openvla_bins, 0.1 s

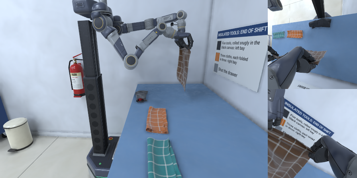R 382 -291 984, 51 80 31, 86 -45 -24, 0, tips 15 40 124, 21 51 125, 4 49 126, -13 47 122, -27 49 109. L 407 -359 1193, 55 67 50, 64 -72 26, 0, tips 13 -42 124, 22 -52 126, 3 -49 126, -13 -47 121, -28 -48 109. Base. Camera 1282, -4 -95 -30

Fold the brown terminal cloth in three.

131 127 127 128 128 128 0 128 128 128 128 128 128 128 128 128 128 128 128 128 128 128 131 127 127 134 135 123 0 128 128 128 128 128 128 128 128 128 128 128 128 128 128 128 128 128 128
